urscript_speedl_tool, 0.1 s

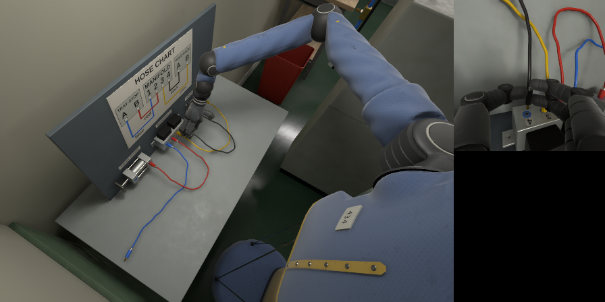R -39 942 619, -18 94 -28, -46 -34 -82, 4, tips 0 -15 158, 15 10 161, -15 14 161. Base. Camera 1011, 13 86 49, 99 -15 0

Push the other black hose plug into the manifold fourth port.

speedl(in_tool([-0.024, 0.001, 0.001, 0.00, 0.00, 0.00]), a=5)
rq_move(255)
set_thumb([0.000, 0.000, 0.000])
set_index([0.000, 0.000, 0.000])
set_middle([0.000, 0.000, 0.000])
set_base([0.000, 0.000, 0.00])
